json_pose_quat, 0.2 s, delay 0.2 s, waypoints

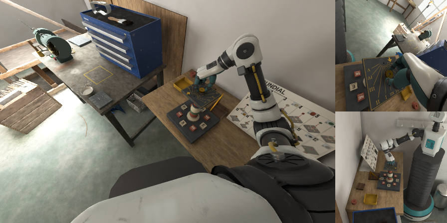R 413 -280 282, -2 -2 -100, 35 94 -2, 13, tips 14 27 125, 16 64 125, 7 45 69, -10 42 62, -21 40 56. Base. Camera 63 -23 679, 55 -14 -82, -25 -97 0
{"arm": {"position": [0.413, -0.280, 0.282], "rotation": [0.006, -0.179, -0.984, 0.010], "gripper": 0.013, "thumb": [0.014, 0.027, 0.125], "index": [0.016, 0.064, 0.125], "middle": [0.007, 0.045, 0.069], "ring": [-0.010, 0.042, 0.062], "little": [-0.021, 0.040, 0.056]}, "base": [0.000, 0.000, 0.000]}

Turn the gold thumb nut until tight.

{"arm": {"position": [0.412, -0.280, 0.282], "rotation": [0.006, -0.180, -0.984, 0.011], "gripper": 0.018, "thumb": [0.008, 0.025, 0.124], "index": [0.022, 0.068, 0.125], "ring": [-0.010, 0.042, 0.061]}}
